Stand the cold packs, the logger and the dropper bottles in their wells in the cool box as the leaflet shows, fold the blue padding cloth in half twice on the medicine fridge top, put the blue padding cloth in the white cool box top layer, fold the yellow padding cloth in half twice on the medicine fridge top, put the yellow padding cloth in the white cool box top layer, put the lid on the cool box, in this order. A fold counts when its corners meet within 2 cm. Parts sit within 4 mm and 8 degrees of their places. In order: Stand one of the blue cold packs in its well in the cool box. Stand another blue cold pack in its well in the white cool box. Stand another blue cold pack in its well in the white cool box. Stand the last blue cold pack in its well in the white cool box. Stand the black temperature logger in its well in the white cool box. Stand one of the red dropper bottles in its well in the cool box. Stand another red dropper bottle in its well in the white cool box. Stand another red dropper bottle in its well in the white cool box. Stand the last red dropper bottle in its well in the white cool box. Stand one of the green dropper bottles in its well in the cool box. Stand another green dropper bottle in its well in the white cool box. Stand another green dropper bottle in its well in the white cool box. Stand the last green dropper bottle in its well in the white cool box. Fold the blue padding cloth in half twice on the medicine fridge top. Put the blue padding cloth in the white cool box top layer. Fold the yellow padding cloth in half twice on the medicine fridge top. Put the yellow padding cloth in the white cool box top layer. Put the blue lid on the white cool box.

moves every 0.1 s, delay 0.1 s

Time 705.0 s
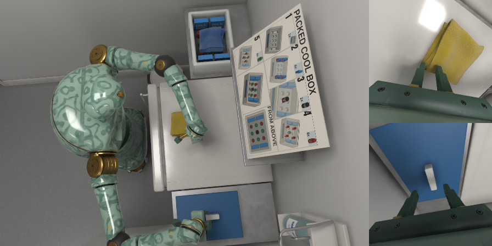C578 R521794204534594503491500600060e435765186 L508812303496599511470488595026e477750361

hold
L499500500
L499502500
L499503501
L500502501
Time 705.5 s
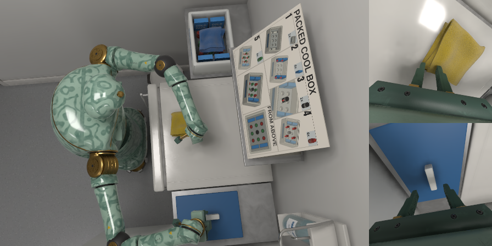C578 R521794204534594503491500600060e435765186 L508813303496599511470488595026e477750361

L500502501
L499503500
L499503500
L499502501
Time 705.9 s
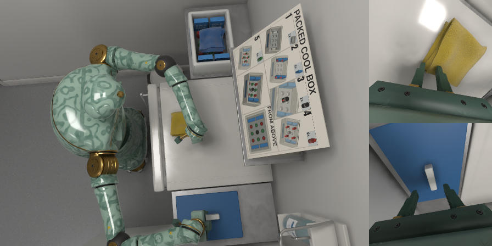C578 R521794204534594503491500600060e435765186 L508814303496599511470488595026e477751361

L499502501
L499502501
L499503500
L499502500
